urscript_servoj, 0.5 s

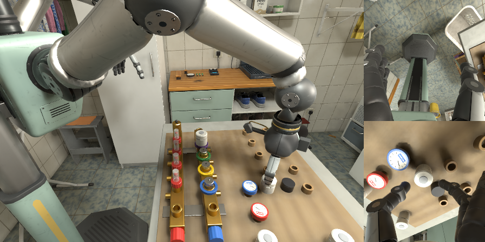R joints 11 119 -45 90 -57 28 84, 287 -714 81, 0 0 -100, 100 -1 0, 50, tips 0 -35 145, 23 99 132, 0 33 147, -23 94 136. L joints 136 6 -106 106 -65 41 -76, 409 -47 239, 0 0 -100, 0 -100 0, 126, tips 0 76 145, 23 -74 147, 0 -74 147, -23 -74 147. Torso joints 738. Base. Camera -152 -726 482, 70 50 -52, 56 -83 -4
servoj([0.1963, 2.0754, -0.7923, 1.5701, -0.9943, 0.4956, 1.4716]) # right
rq_move(154) # right
set_thumb([0.000, -0.035, 0.145]) # right
set_index([0.023, 0.099, 0.132]) # right
set_middle([0.000, 0.033, 0.147]) # right
set_ring([-0.023, 0.094, 0.136]) # right
servoj([2.3780, 0.0975, -1.8422, 1.8557, -1.1394, 0.7164, -1.3347]) # left
rq_move(0) # left
set_thumb([0.000, 0.076, 0.145]) # left
set_index([0.023, -0.074, 0.147]) # left
set_middle([0.000, -0.074, 0.147]) # left
set_ring([-0.023, -0.074, 0.147]) # left
set_torso([0.738])
set_base([0.000, 0.000, 0.0000])

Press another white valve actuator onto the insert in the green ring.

servoj([0.1993, 2.0507, -0.8102, 1.5697, -0.9766, 0.4683, 1.4777]) # right
set_index([0.023, 0.104, 0.128]) # right
set_ring([-0.023, 0.099, 0.132]) # right
servoj([2.3779, 0.0955, -1.8426, 1.8535, -1.1396, 0.7172, -1.3353]) # left
set_base([0.000, 0.000, -0.0001])
